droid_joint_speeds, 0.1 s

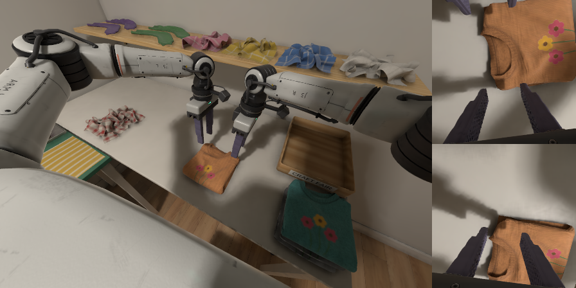R joints 94 -7 -102 57 -74 80 -23, 486 94 858, -8 8 -99, -99 7 8, 56. L joints 99 42 -107 87 -78 82 128, 496 237 858, -9 -3 -100, -99 8 9, 56. Torso joints 314. Base. Head 24 49. Camera 141 32 1280, 60 26 -76, 41 -91 0

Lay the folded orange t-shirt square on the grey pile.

[-0.07, 0.00, -0.05, 0.06, -0.05, -0.09, 0.05, 0.56, -0.11, -0.09, -0.04, -0.12, 0.00, 0.00, -0.03, 0.57, 0.000, 0.000, 0.000, 0.00, 0.00, 0.00]
